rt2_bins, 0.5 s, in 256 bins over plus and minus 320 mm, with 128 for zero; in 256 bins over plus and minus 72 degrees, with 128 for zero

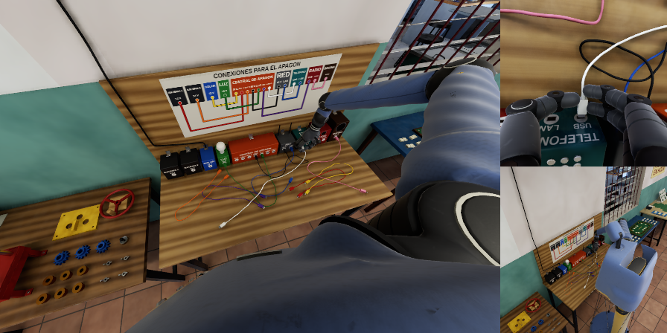R 705 -620 37, 1 14 -99, 6 99 14, 6, tips 0 -17 158, 15 8 161, -15 15 161. Base. Head -20 54. Camera 126 -35 883, 55 -20 -81, -34 -94 0

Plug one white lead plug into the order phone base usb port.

0 132 128 128 128 128 128 255 128 128 128 128 128 128 128 128 128 128 128 128 128 128
